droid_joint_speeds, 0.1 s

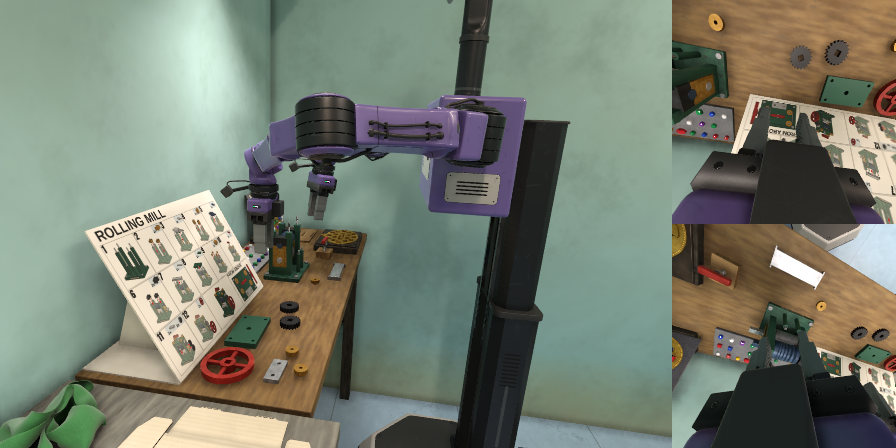R joints 74 48 98 122 40 104 7, 431 -115 183, 12 7 -99, -55 83 -1, 40. L joints 93 36 74 97 -63 -90 -95, 509 130 153, 0 0 -100, 2 100 0, 39. Torso joints 823. Base. Camera 214 1000 452, 13 -96 -25, -99 -15 4

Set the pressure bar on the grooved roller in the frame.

[-0.05, -0.01, -0.38, 0.05, -0.01, -0.28, -0.88, 0.58, 0.00, 0.00, 0.00, 0.01, 0.00, 0.00, 0.01, 0.59, 0.000, 0.000, 0.000, 0.00]
